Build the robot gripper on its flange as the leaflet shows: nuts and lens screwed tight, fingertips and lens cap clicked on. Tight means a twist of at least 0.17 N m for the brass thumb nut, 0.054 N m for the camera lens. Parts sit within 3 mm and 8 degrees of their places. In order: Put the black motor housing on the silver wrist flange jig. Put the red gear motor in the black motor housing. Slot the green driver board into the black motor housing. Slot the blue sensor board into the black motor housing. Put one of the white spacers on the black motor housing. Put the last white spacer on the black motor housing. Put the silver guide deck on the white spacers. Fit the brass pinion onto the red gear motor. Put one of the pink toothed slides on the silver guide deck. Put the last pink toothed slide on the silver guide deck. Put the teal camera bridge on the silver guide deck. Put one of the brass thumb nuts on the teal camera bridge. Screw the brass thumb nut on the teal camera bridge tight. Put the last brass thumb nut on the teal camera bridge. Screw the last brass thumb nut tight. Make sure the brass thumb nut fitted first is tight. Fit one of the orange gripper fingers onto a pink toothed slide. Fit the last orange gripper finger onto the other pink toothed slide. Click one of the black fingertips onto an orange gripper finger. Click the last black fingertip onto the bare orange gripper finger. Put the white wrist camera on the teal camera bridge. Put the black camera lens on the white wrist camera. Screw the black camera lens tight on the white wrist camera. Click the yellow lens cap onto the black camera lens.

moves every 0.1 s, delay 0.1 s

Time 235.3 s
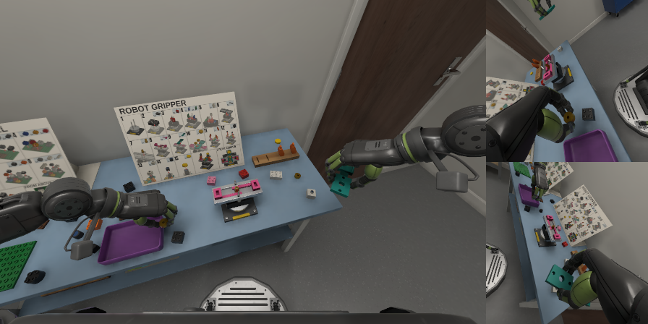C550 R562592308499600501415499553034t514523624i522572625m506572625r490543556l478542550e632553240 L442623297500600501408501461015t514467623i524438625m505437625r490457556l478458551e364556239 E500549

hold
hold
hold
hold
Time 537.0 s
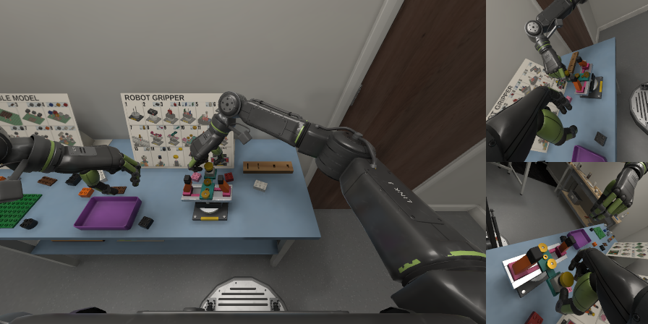C550 R471612336497600502412499453023t517520606i517573608m506544572r489541562l478539557e555568308 L426592308500600501422501437031t515476624i523430625m506430625r490459566l479461560e366555232 E500549

hold
Rr500500502l501499502
R501496499l501500501
R503485498r500500502l501500501
R507474497500501500500r500499501
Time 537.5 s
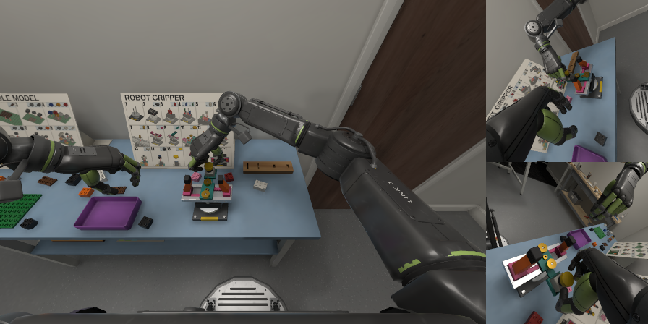C550 R471611336497600502412499453022t516521606i517573608m506543574r490541565l478539559e555567309 L426592308500600501422501437031t515476624i523430625m506430625r490459566l479461560e366555232 E500549

R522475493500507500500
R539483488500513500500r500499501e552494496
R551489486500517500500e563496490
R554492484500517500500e563496484
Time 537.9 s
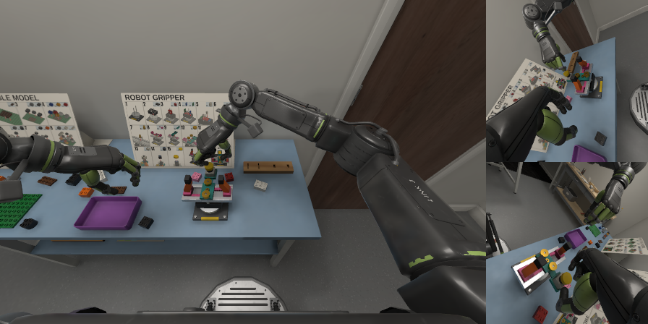C550 R483603333498600503406499465022t516521606i517573608m506543574r490540566l479539559e575564306 L426592308501600501422501437031t515476624i523430625m506430625r490459566l479461560e366555232 E500549

R553493484499517500500
R553493484499517500500
R553493484499517500500
R553493484499517500500
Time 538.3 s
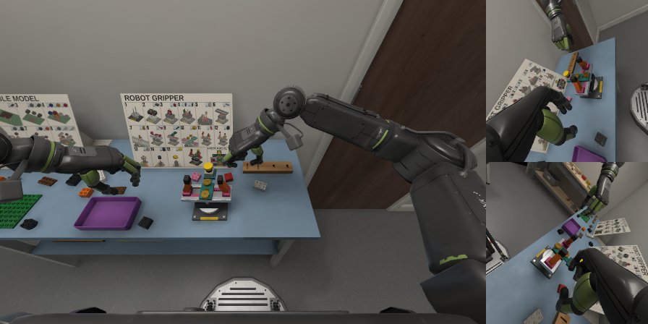C550 R506600326498600503400499491022t516521606i517573608m506543574r490540566l479539560e600563295 L426592308500600501422501437031t515476624i523430625m506430625r490459566l479461560e365555232 E500549

R554493484499518500500
R555493484499517500500
R554493484499517500500e542489452
R554493484499517500500
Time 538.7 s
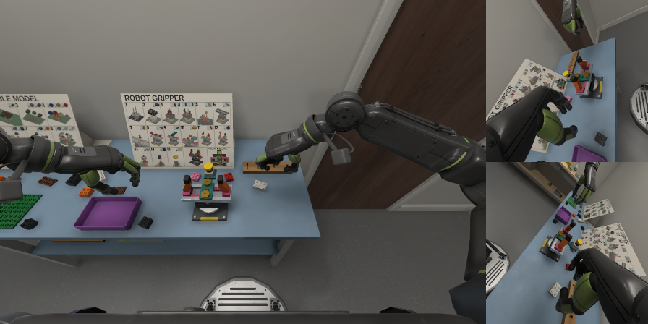C550 R529597319499600503402498517022t516521606i517573608m506543574r490540566l479539560e620560275 L425592308500600501422501437031t515476624i523430625m506430625r490459566l479461560e365555232 E500549

R553493484499517499500
R554493485499517499500
R553494484499517500500
R553493484500517500500
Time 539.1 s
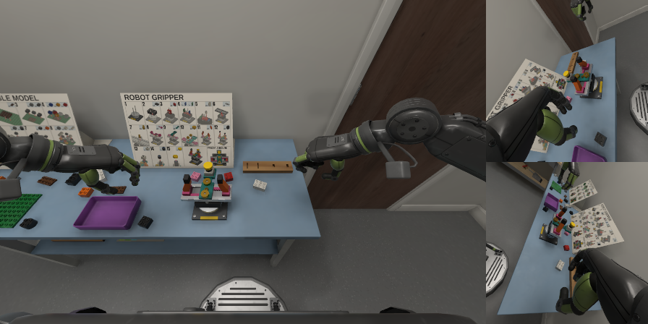C550 R552594313500600502409499542022t516521606i517573608m506543574r490540566l479539560e631556250 L425591309500600501422501437031t515476624i523430625m506430625r490459566l479461560e365555232 E500549

R550493485500516500500
R543494487499514500500
R531496491499510500500
R520497495499506499500
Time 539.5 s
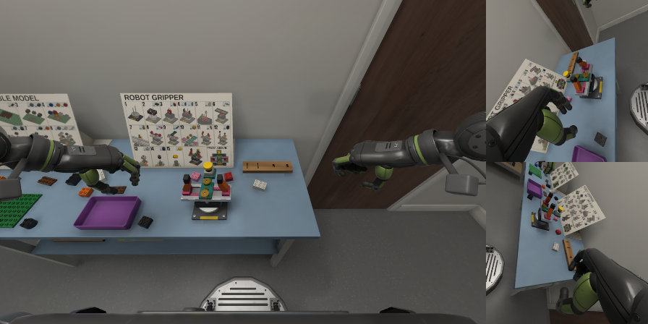C550 R572592307499600502421499562022t516521606i517573608m506543574r490540566l479539560e633551230 L425591309500600501422501437031t515476624i523430625m506430625r490459566l479461560e365555233 E500549

R509498498500503499500
R503499499
hold
hold
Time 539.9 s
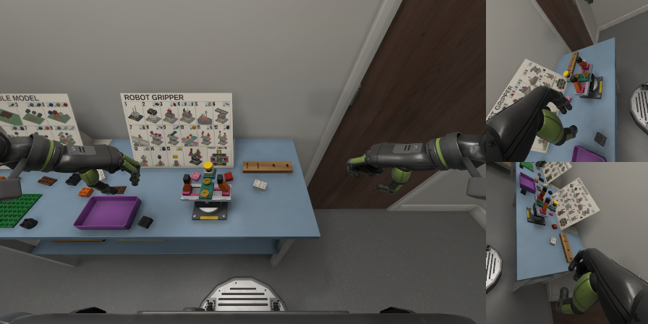C550 R575591306500600502424499565022t516521606i517573608m506543574r490540566l479539560e633551227 L425591309500600501422501437031t515476624i523430625m506430625r490459566l479461560e365555233 E500549

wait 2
R499500501 L500500501
L499500501
hold
R499499500
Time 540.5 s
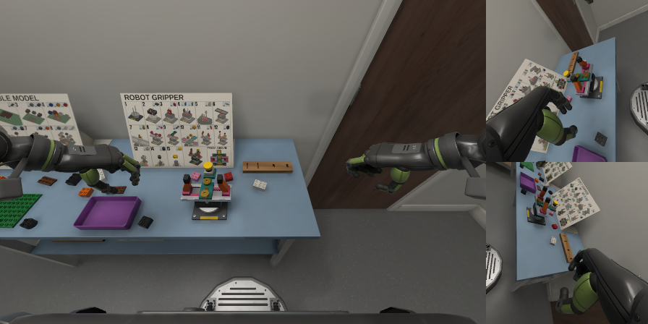C550 R575591306500600502424499565022t516521606i517573608m506543574r490540566l479539560e633551227 L425591309500600501422501437031t515476624i523430625m506430625r490459566l479461560e365555233 E500549

hold
hold
hold
hold
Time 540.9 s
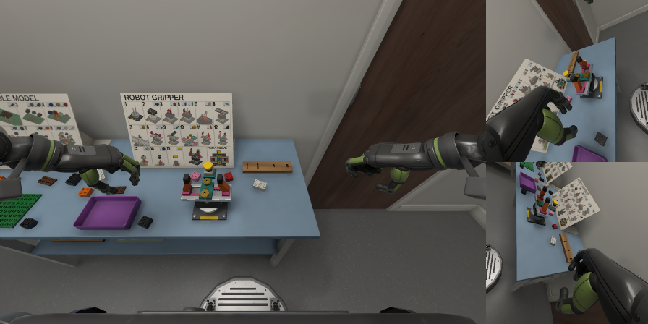C550 R575591306500600502424499565022t516521606i517573608m506543574r490540566l479539560e633551228 L425591309500600501422501437031t515476624i523430625m506430625r490459566l479461560e365555233 E500549

hold
hold
hold
hold
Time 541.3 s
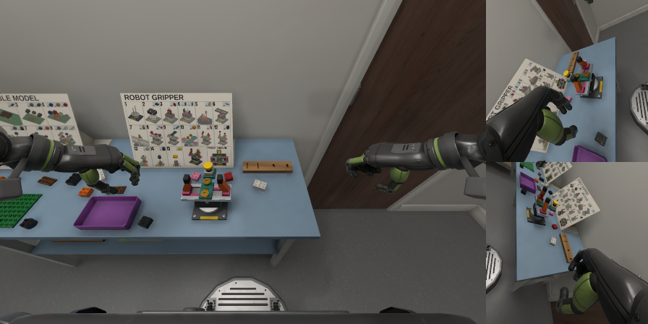C550 R575591306500600502424499565022t516521606i517573608m506543574r490540566l479539560e633551228 L425591309500600501422501437031t515476624i523430625m506430625r490459566l479461560e365555233 E500549

hold
hold
hold
hold
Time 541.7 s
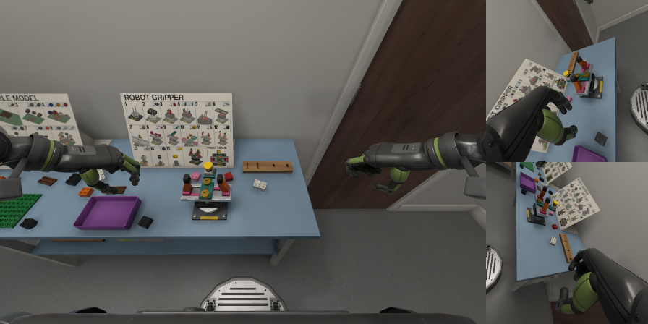C550 R575591306500600502424499565022t516521606i517573608m506543574r490540566l479539560e633551228 L425591309500600501422501437031t515476624i523430625m506430625r490459566l479461560e365555233 E500549

done
